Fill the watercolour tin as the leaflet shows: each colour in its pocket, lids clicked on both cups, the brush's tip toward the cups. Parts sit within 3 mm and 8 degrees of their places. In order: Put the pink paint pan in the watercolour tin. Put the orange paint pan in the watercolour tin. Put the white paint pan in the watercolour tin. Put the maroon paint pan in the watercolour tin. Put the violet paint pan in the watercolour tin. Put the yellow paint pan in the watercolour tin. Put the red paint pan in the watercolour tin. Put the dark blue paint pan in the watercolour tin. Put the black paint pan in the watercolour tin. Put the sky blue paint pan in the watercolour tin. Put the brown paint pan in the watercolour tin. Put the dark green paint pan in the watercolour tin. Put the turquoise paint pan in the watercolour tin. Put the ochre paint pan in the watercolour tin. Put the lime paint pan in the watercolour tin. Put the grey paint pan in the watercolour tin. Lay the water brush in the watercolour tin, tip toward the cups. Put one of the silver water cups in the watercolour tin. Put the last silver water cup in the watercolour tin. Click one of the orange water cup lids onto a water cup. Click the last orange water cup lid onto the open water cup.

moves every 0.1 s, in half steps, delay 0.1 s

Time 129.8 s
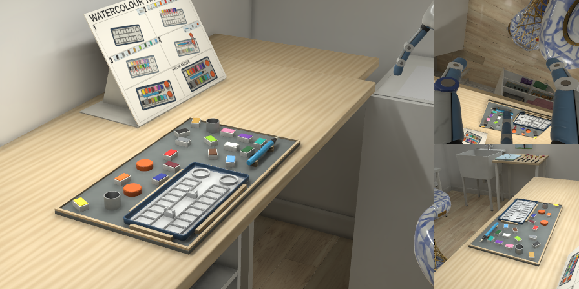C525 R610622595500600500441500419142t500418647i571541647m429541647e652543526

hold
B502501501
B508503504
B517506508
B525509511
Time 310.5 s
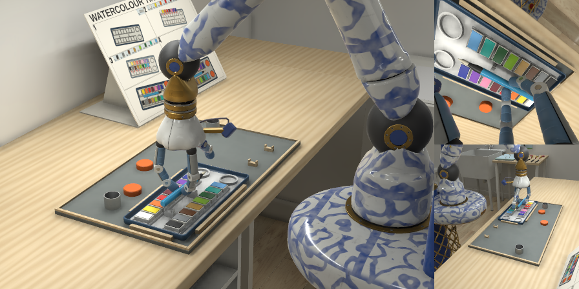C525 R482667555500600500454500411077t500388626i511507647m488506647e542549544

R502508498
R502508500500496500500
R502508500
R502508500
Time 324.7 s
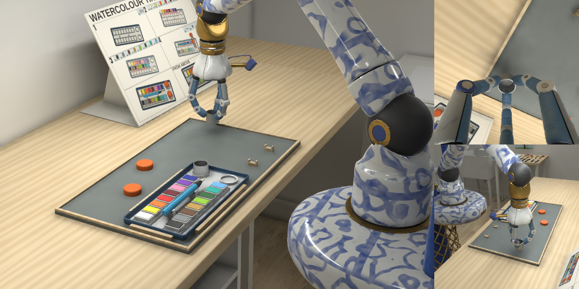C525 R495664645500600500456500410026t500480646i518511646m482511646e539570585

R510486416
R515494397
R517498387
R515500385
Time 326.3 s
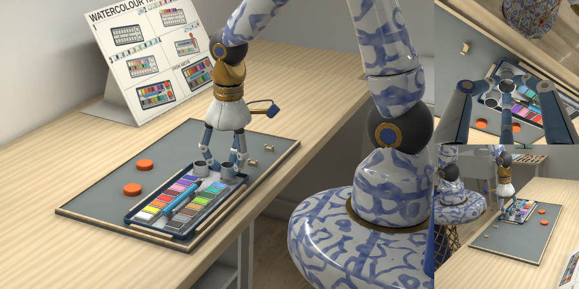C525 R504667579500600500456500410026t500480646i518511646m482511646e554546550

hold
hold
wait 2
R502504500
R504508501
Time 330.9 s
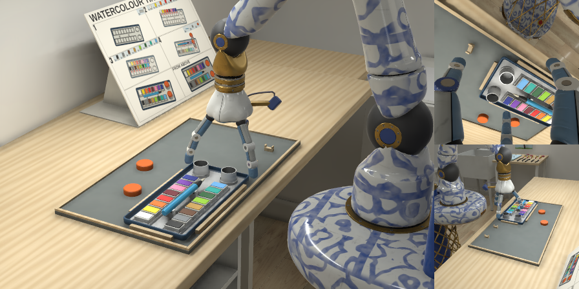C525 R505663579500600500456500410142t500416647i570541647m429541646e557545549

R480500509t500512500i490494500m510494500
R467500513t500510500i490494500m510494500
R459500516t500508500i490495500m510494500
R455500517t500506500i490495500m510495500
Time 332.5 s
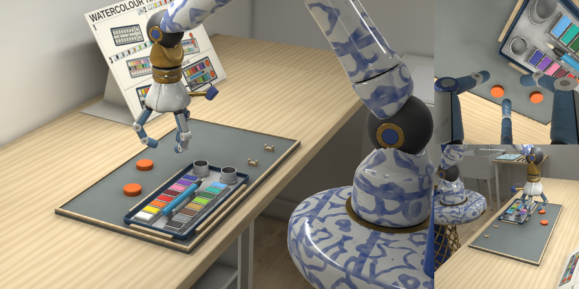C525 R472663592501600500456500410053t500462641i528516634m472516634e534558559

R457500517t500498502i500500499m500499500
R461508516t500499499i501500500m499500500
R465516515t500503497i498498499m502499499
R474524510t500510495i490494495m510494494
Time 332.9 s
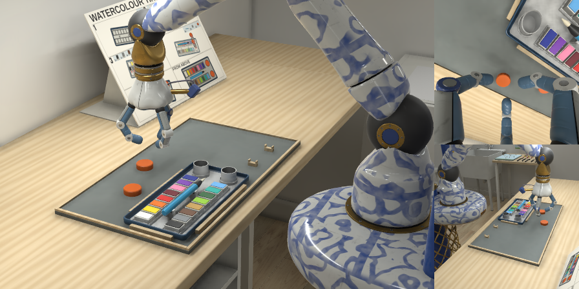C525 R463664595500600500456500410047t500467636i526515632m474515632e526565563

R485526506t500501498i501501501m498501501
R493518503
Ri507504503
R498502500
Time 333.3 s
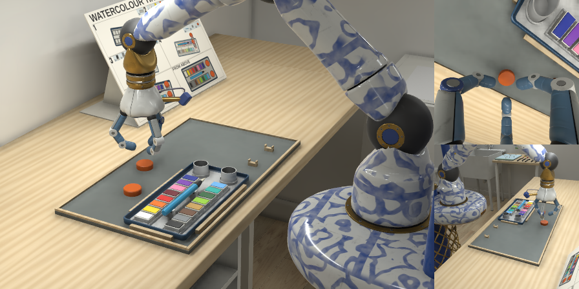C525 R460668597500600500456500410041t500470633i524514631m476514632e524567564

R500500500
hold
hold
R500514500
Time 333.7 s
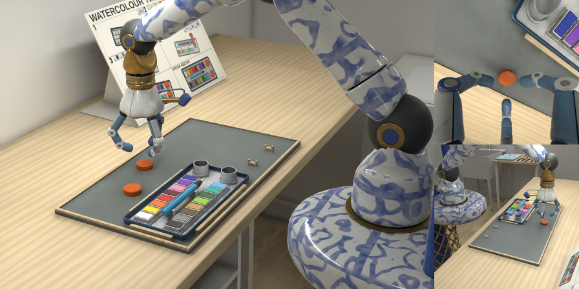C525 R459668597500600500456500410047t500469633i527516632m473516633e524567564

R498528498
R498538498
R500536500
R502528500
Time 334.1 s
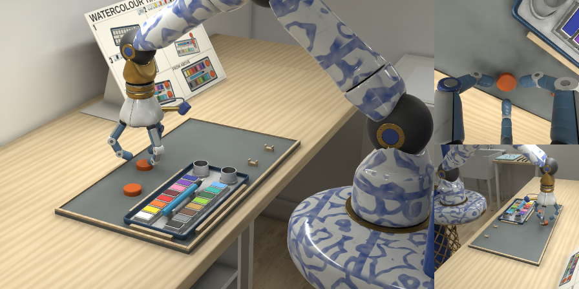C525 R459674596500600500456500410047t500469633i527516632m473516633e522569565

R500518500
hold
hold
hold
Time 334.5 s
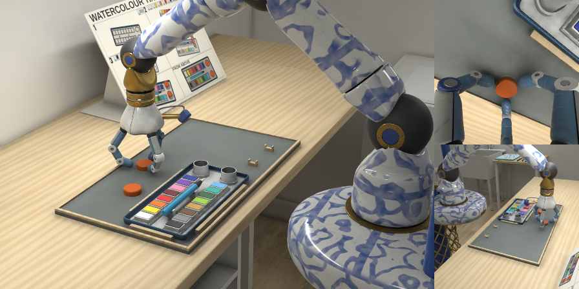C525 R459678596500600500456500410047t500469633i527516632m473516633e521571566

Rt500505499i495497500m505497500
Rt500510499i491495500m509495500
Rt500501499i498499499m503499499
Rt500506497i491495496m509495495
Rt500500499i498499500m502499499
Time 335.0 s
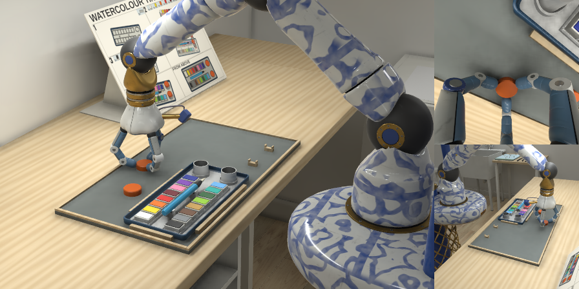C525 R459678596500600500456500410035t500474632i522513632m478513632e521571566

Rt500506498i492495497m508495496
Rt500503500i496497499m504497499
Rt500502500i497498499m503498499
R500486500
R500458500t500502499
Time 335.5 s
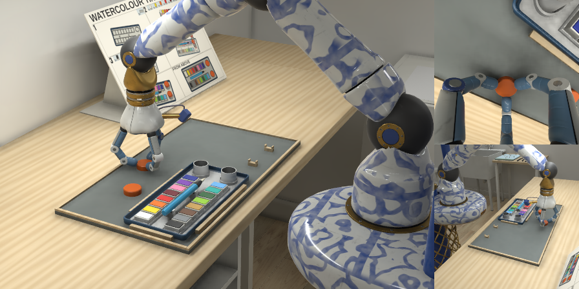C525 R459677596500600500456500410031t500475632i520511632m481511631e521571566

R513436496t500504499i496498498m504498499
R538432488t500505498i495497497m505497498
R568448479i494497497m506497497
R594474469i493496497m507496497
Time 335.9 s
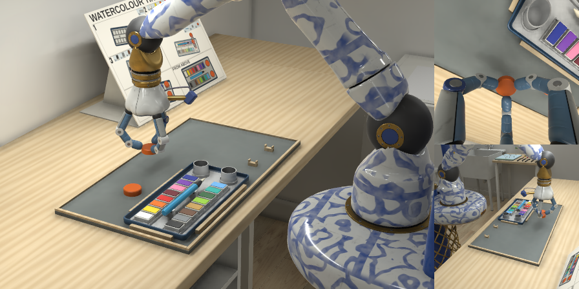C525 R464665595500600500456500410030t500476632i519511632m481511632e527564563

R603494466t500506497i493496496m508496496
R596502469i492495496
R575504476t500507497i491495495m509495495
R554506482t500508496i491494494m510495494
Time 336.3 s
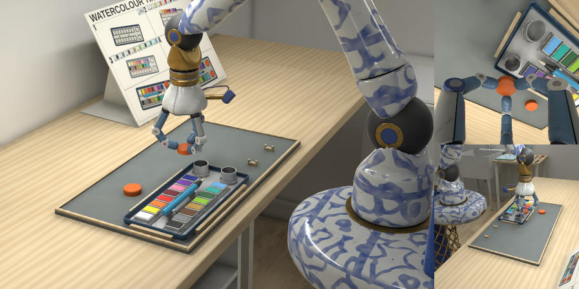C525 R484664589499600500456500410030t500476632i519511632m481511632e541553557

R530506489i490494494m511494494
R513504496t500509495i489493493m511494493
R504502499m512493493
Ri488493492m512493492
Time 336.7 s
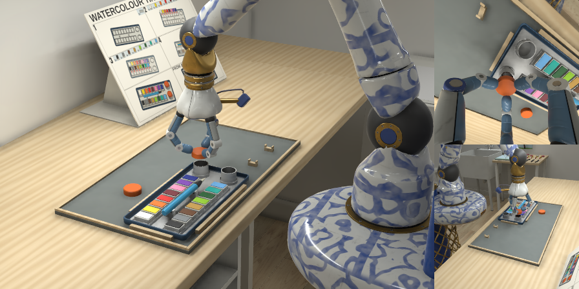C525 R490665587500600500456500410030t500476633i519511632m481511632e545550555

hold
Ri489493493m512494493
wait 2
R498508502497500493500m511494493e481508503
R495516503492500487500e466518511
R495520503491500482500
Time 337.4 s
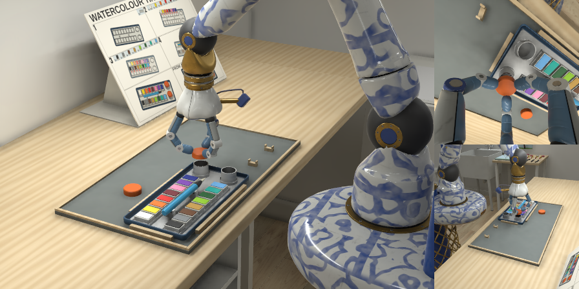C525 R490665587502600499456500410030t500476633i519511632m481511632e544551556

R497516504492500485500
R500510502496500489500
R500506500
R505504497
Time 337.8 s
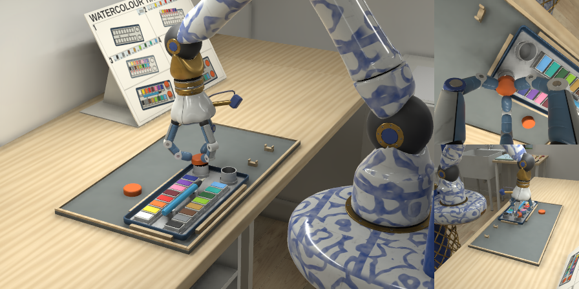C525 R489669587512599494456500410030t500476633i519511632m481511632e537555559

R507502495500500502500
R507502497503500509500
R504502499508500513500
R502500498510500516500
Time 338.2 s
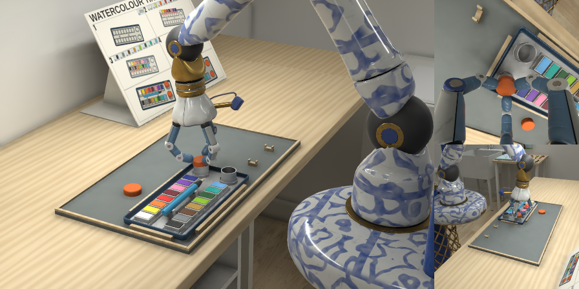C525 R490670587509599495456499410030t500476633i519511632m481511632e539554558

R498500500508500515500
R498500502504500511500
hold
hold
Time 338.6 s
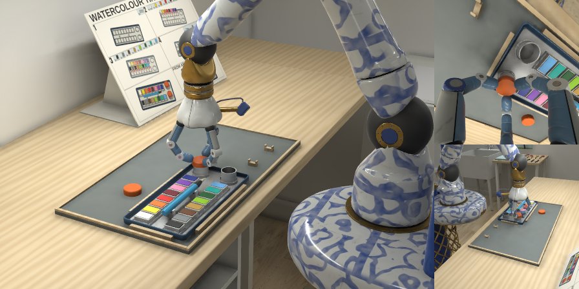C525 R490670587500600500456500410030t500476633i519511632m481511632e542552556

R500500500
hold
R500506500
R500512500
R500514500
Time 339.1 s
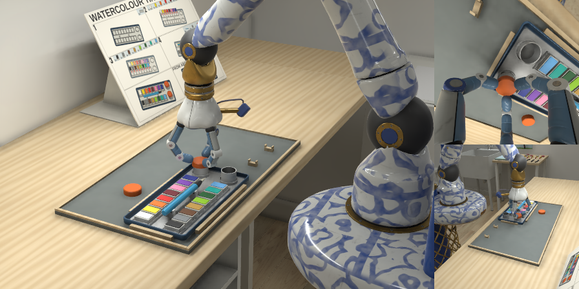C525 R490670587500600500456500410030t500476633i519511632m481511632e542552556

R500516500
R500518500i488493493m512493493
R500518500t500511495i487492492m514492492
R500516500t500512494i485491491m515491491
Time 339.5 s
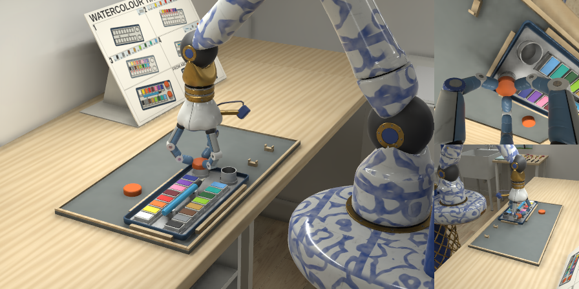C525 R490671587500600500456500410030t500476632i520511631m481511631e541553557

Ri484491490m516490490
R500508500t500513494i483490490
R500500500m517490489
R500498500t500513493
R500496500i484490489m516490489
